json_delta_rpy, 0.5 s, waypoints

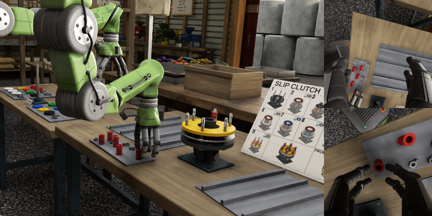R 433 -178 855, 0 0 -100, 62 79 0, 34, tips 18 -25 146, 18 25 146, -18 25 147, -18 -24 146. L 619 142 1034, 0 0 -100, 99 -13 0, 126, tips 19 74 147, 18 -74 147, -18 -74 146, -18 74 147. Base. Camera -482 -799 1250, 83 52 -22, 54 -84 6

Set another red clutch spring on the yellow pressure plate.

{"right": {"position": {"x": -0.4, "y": 0.4, "z": 0.6}, "rotation": {"roll": 0.0, "pitch": -0.1, "yaw": 0.0}, "grip": 0.17, "thumb": {"thumb_x": 0.0, "thumb_y": 7.2, "thumb_z": 0.0}, "index": {"index_x": 0.0, "index_y": -6.5, "index_z": 0.0}, "middle": {"middle_x": 0.0, "middle_y": -6.8, "middle_z": 0.0}, "ring": {"ring_x": 0.0, "ring_y": 5.2, "ring_z": 0.0}}, "left": {"position": {"x": -0.3, "y": 0.2, "z": 0.1}, "thumb": {"thumb_x": -0.2, "thumb_y": -0.7, "thumb_z": 0.8}, "index": {"index_x": 0.0, "index_y": 0.7, "index_z": 0.1}, "middle": {"middle_x": 0.0, "middle_y": -0.1, "middle_z": -0.1}, "ring": {"ring_x": 0.0, "ring_y": 0.6, "ring_z": -0.5}}, "base": {"forward": -0.2, "left": -0.1, "turn_left": 0.0}}
